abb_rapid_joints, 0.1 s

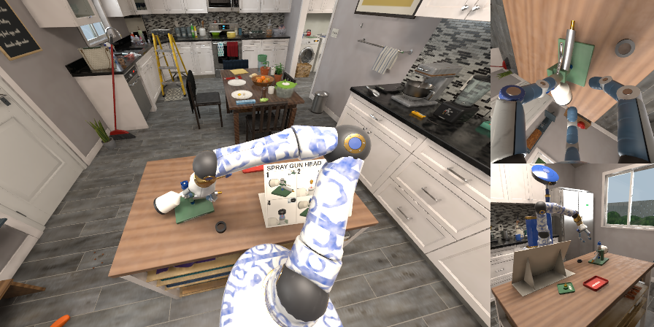R joints 41 48 104 127 -72 60 -74, 412 243 225, 37 25 -89, -92 23 -32, 60, tips 0 -38 146, 33 19 147, -33 19 146. Torso joints 578. Base. Head -10 45. Camera 19 136 745, 70 -12 -71, -17 -98 0
MoveAbsJ [41.4,48.2,104.2,127.1,-72.2,60.2,-74.4], vmax, fine, tool0;
g_MoveTo 59.7;
Set_thumb [0.0,-37.8,146.1];
Set_index [32.9,18.7,146.5];
Set_middle [-32.7,19.1,146.1];
Set_torso [578.0];
Set_base [0.0,0.0,0.0];
Set_head [-10.0,45.1];

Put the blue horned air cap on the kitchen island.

MoveAbsJ [29.0,49.0,97.4,110.1,-64.4,68.9,-84.4], vmax, fine, tool0;
g_MoveTo 59.8;
Set_thumb [0.0,-38.2,146.1];
Set_index [32.9,18.9,146.4];
Set_middle [-32.9,19.4,146.0];
Set_base [0.0,0.2,0.0];
